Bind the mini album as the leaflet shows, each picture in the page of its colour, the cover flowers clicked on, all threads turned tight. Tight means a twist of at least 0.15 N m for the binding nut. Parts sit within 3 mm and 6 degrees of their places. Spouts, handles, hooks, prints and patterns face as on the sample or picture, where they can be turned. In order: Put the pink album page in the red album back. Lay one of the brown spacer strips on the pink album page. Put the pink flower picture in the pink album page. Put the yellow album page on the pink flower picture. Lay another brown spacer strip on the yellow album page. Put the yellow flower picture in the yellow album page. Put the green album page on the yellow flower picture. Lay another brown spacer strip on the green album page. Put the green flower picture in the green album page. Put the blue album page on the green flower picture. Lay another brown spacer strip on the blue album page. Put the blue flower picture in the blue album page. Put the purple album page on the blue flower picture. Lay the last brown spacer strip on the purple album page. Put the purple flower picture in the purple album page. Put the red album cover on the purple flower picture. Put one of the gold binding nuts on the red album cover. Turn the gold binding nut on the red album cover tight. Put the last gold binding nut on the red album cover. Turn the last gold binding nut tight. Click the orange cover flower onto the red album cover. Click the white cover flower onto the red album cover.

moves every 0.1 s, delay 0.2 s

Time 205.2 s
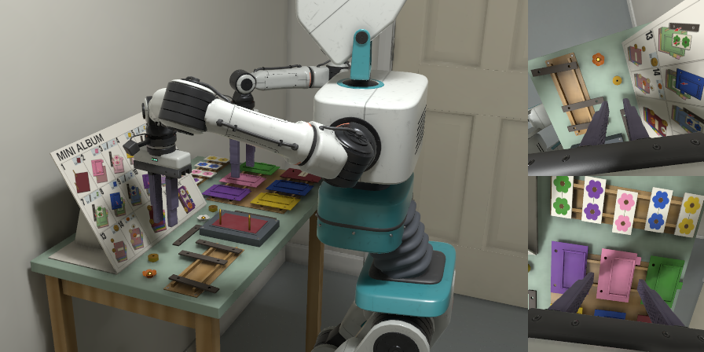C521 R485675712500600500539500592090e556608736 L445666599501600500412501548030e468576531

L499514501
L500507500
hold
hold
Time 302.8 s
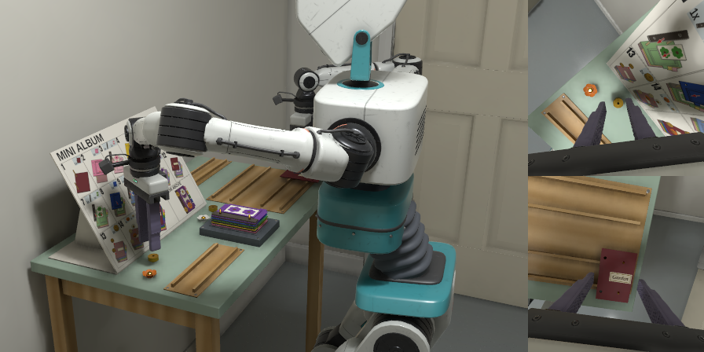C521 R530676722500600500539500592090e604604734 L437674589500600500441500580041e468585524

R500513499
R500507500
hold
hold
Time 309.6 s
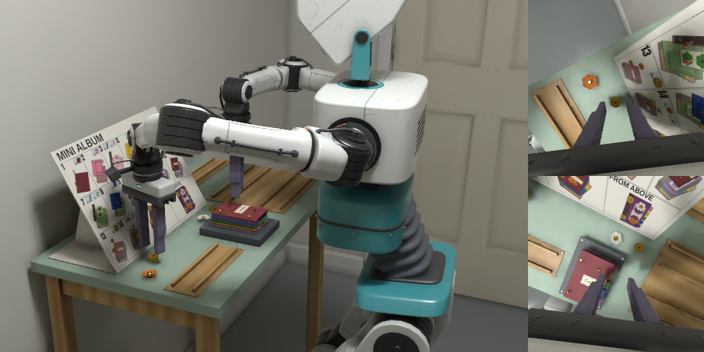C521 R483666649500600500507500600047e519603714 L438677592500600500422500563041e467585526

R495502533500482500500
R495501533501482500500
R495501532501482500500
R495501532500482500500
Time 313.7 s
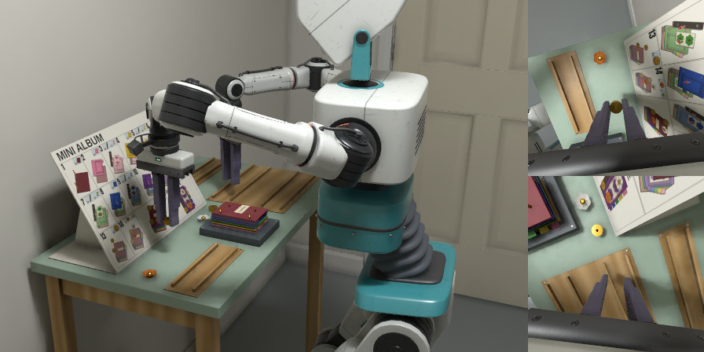C521 R477674687500600500440500580034e539607730 L448664601499600500411500546024e468577530

L535500532501482500500
L535500532501482500500
L532500529500484500500
L527501525500486499500
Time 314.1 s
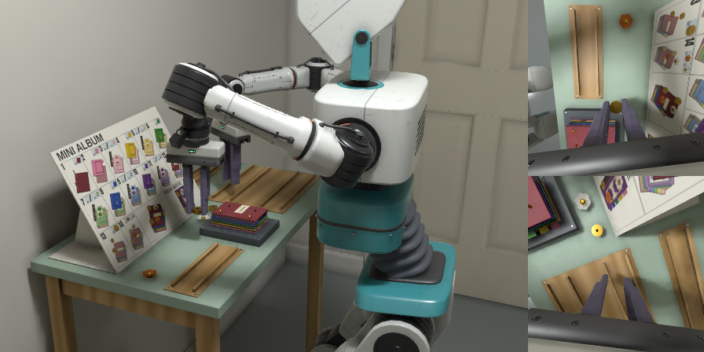C521 R477674687500600500440500580034e539607730 L464664615500600500402500520024e469572543

L518504516501491499500
L509507508501495500500
L503506503
hold
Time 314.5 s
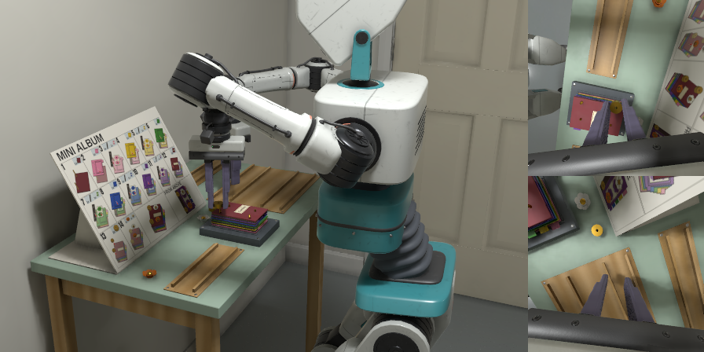C521 R477673687500600500440500580034e539607730 L474665625500600500400500503024e470570555

hold
hold
L499499501
L499500503
L500500505
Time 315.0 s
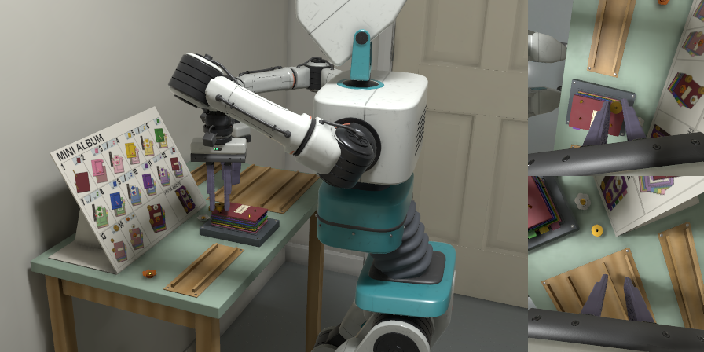C521 R477673687500600500440500580034e539607730 L474667625500600500400500502024e470570556

L501500506
L500500506
L500500505
L500500503
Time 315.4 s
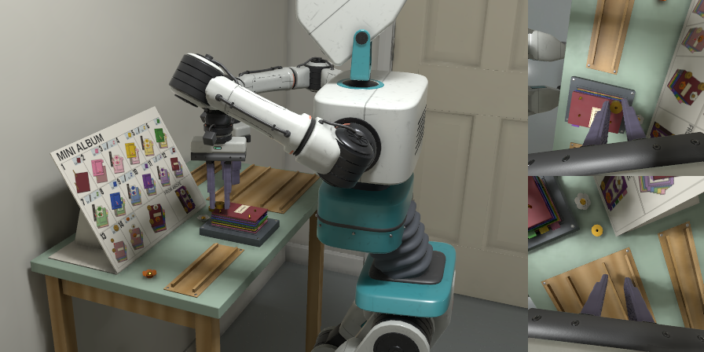C521 R477673687500600500440500580034e539607730 L474667627500600500400500502024e470571558

L500501502
L500502501
L500503500
L500503500
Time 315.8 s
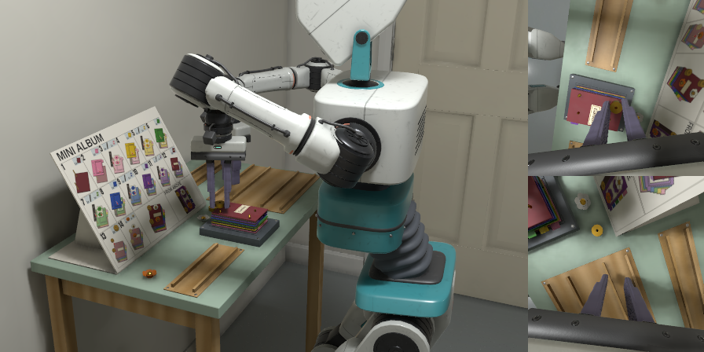C521 R477673687500600500440500580034e539607730 L474667629500600500400500502024e470571559

L500503500
L500504500
L500504500
L500503500
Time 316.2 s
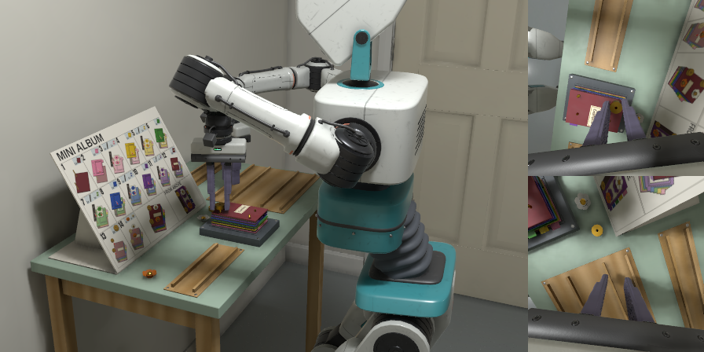C521 R477673687500600500440500580034e539607730 L474668629500600500400500502024e470572559

hold
hold
L500500500500521500500
L500500500500543500500e496508497
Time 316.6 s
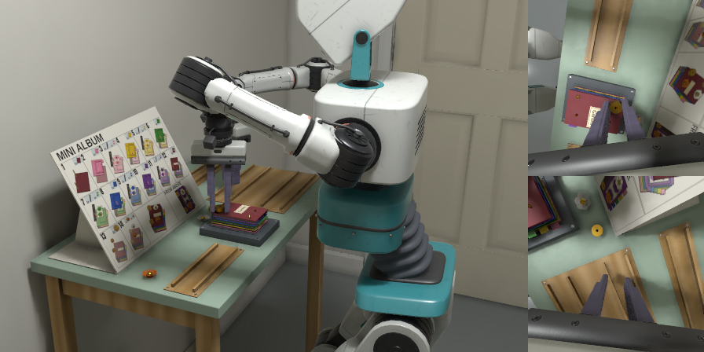C521 R477673687500600500440500580034e539607730 L474669629500600500400500502024e470573560

L500500500500549500500
L500500500500549500500
L500500500500550500500
L500500500500550500500e496509498
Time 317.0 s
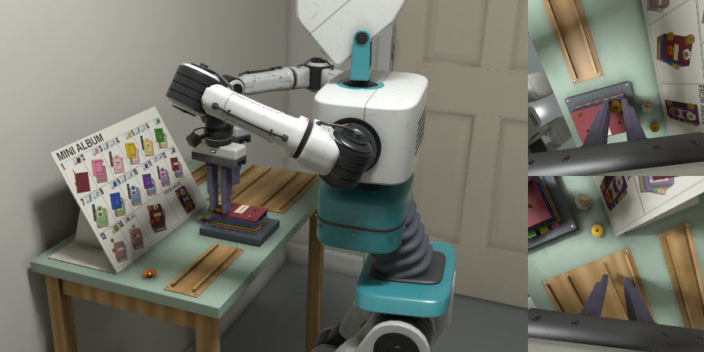C521 R477674687500600500440500580034e539607730 L474669629500600500419500558024e468576558

L500500500499550500500
L500500500499549500500
L500500500500549500500e497508497
L500500500500550500500
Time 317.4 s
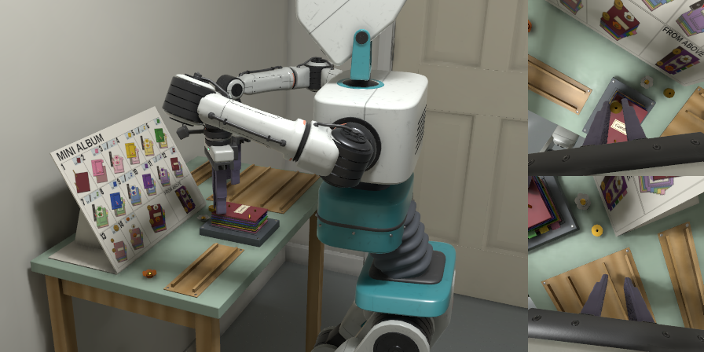C521 R477673687500600500440500580034e539606730 L474669629500600500482500598024e466580557

R500500500 L500500499500550500500
L500500500500550500500e498506498
L500500500500550500500
L500500500500550500500
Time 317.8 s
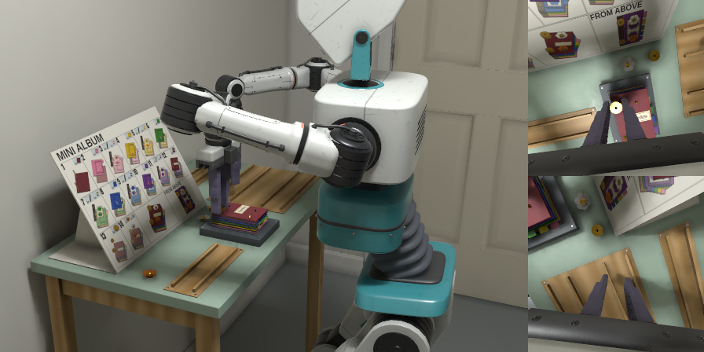C521 R477674687500600500440500580034e540607730 L474669629500600500555500584024e465584556

L500500500500549500500
L500501499500546501510e499504500
L500500499500529501508
L500500500500510500500
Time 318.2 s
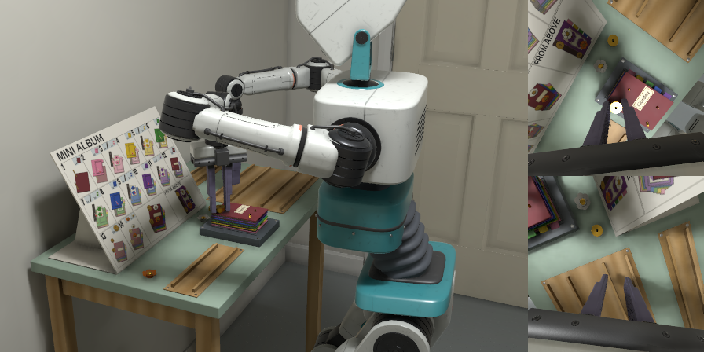C521 R477674687500600500440500580034e540607730 L474669629500600500597500523024e464588556

hold
L500500500500496500500
L500500500500477500500
L500500500500456500500
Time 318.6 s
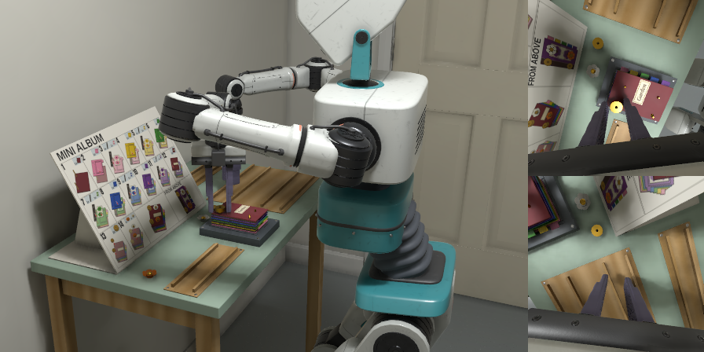C521 R477674687500600500440500580034e539606730 L474670629500600500600500507032e464588556

L500500500500447500500e503490503
L500500500500446500500
L500500500500446500500
L500500500500446500500
